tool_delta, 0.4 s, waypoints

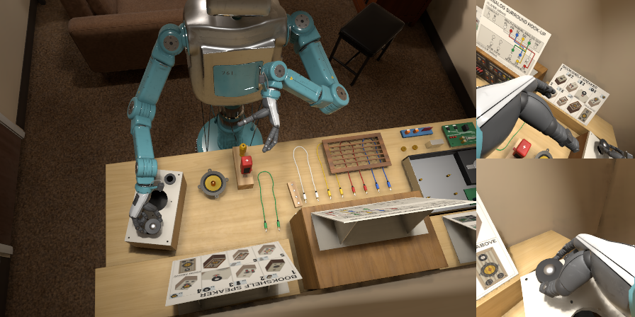R -275 1210 228, 42 74 -53, -78 0 -63, 35, tips 15 11 124, 16 77 125, 6 45 63. L 87 956 477, -70 42 -58, -70 -24 67, 96, tips 15 12 123, 21 -106 124, 4 -106 125. Base. Camera 2238, 4 92 38, 100 -4 0

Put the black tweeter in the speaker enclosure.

R491515491500500500485t503525496i502475494m500500500 L500500500 B500500500
